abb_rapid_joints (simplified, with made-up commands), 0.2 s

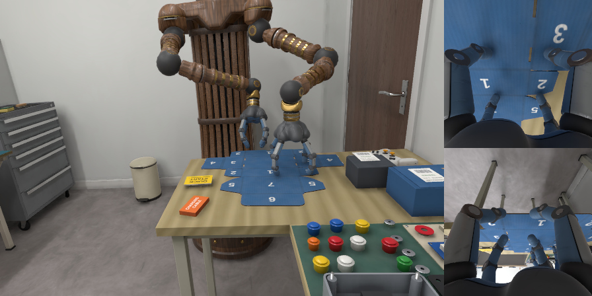R joints -4 75 -114 107 45 -87 79, 488 185 40, 45 -2 -89, 66 68 32, 76, tips 0 -48 179, 47 0 179, 0 47 179, -48 0 179. L joints 49 68 -98 81 69 -79 -11, 735 324 20, 1 0 -100, -68 73 -1, 145, tips 0 82 179, 82 1 178, 0 -82 179, -81 1 178. Torso joints 384. Base. Camera 1779 181 440, -95 -11 -31, -9 99 -8
T_ROB_R: MoveAbsJ [-4.2,75.4,-114.1,106.7,44.8,-86.7,79.1], v10, fine, tool0;
T_ROB_R: g_MoveTo 75.5;
T_ROB_R: Set_thumb [0.0,-47.8,179.2];
T_ROB_R: Set_index [47.3,0.0,179.1];
T_ROB_R: Set_middle [0.0,47.3,179.1];
T_ROB_R: Set_ring [-47.8,-0.1,178.9];
T_ROB_L: MoveAbsJ [49.1,68.3,-97.7,81.1,69.4,-79.3,-11.4], v10, fine, tool0;
T_ROB_L: g_MoveTo 144.5;
T_ROB_L: Set_thumb [0.0,82.1,178.7];
T_ROB_L: Set_index [82.1,0.6,178.1];
T_ROB_L: Set_middle [0.1,-82.1,178.7];
T_ROB_L: Set_ring [-81.0,0.7,178.3];
Set_torso [384.2];
Set_base [0.0,0.0,0.0];

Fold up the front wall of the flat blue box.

T_ROB_R: MoveAbsJ [-4.1,75.5,-114.0,106.5,45.1,-86.5,78.8], v20, fine, tool0;
T_ROB_R: g_MoveTo 75.6;
T_ROB_R: Set_index [47.9,0.0,178.9];
T_ROB_R: Set_middle [0.0,47.9,179.0];
T_ROB_R: Set_ring [-47.5,0.0,178.8];
T_ROB_L: MoveAbsJ [48.4,67.1,-98.5,79.0,68.9,-78.1,-12.7], v50, fine, tool0;
T_ROB_L: g_MoveTo 143.6;
T_ROB_L: Set_thumb [0.0,82.0,178.2];
T_ROB_L: Set_index [80.4,-0.8,179.8];
T_ROB_L: Set_middle [0.0,-82.0,178.5];
T_ROB_L: Set_ring [-88.9,-4.3,179.3];
Set_torso [382.2];
Set_base [0.1,0.0,0.0];
